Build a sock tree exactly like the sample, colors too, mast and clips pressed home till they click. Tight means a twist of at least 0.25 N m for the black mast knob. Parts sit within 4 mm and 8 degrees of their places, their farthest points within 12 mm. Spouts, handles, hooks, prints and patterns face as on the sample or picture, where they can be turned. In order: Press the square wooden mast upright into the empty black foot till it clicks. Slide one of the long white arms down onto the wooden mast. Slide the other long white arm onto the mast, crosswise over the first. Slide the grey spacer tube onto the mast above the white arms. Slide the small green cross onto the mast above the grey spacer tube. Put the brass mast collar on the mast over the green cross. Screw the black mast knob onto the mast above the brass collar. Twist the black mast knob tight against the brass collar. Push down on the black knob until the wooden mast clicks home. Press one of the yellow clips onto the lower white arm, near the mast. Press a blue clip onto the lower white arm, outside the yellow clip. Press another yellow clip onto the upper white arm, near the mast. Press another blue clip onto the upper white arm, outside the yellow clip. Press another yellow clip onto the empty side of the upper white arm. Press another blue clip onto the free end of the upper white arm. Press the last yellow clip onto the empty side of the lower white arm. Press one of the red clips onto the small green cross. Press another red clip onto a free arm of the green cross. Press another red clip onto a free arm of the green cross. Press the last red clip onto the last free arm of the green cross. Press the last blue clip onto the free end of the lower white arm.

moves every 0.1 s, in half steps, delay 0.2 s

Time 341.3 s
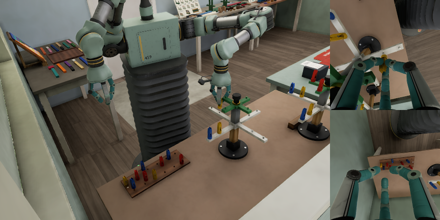C533 R430614456500600500600500495026t500479646i518510646m481510647e459511502 L550648485499600501433499574006t500508645i511494646m490495646e603571529

hold
L496498502
hold
hold
hold
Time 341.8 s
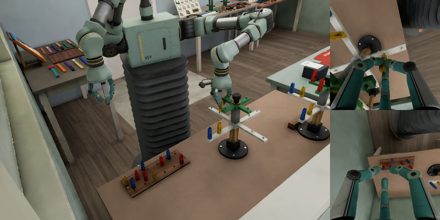C533 R429614456500600500600500495026t500479646i518510646m481510647e459511502 L550650485500600500432500573006t500508645i512494646m490495646e603573528

Lt500495498i484504492m519506489
hold
hold
hold
hold
L496498500t500496497
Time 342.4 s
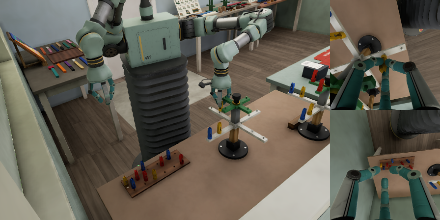C533 R429614456500600500600500495026t500479646i518510646m481510647e459511502 L550650485500600500432500573006t500508645i512494646m490495646e603573528

Lm520505488
hold
L496496502
Lt500496498i483503491
hold
hold
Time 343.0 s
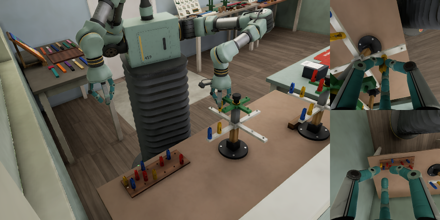C533 R429614456500600500600500495026t500479646i518510646m481510647e459511502 L550650485500600500432500573006t500509645i512494646m490495646e602573528

L498498502498506500500
L496498502496512498500
L496500504496516498500
L496500504496516498500
L496500504496516498500m521505488
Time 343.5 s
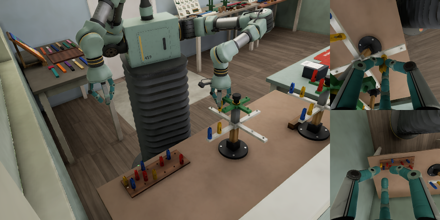C533 R429614456500600500600500495026t500479646i518510646m481510647e459511502 L550650485500600499434500575006t500509645i511494645m490495646e602573528

L496498502496516496500t500497499
L496498502496518496500
L496498502496516496500
L496498504498512498500
hold
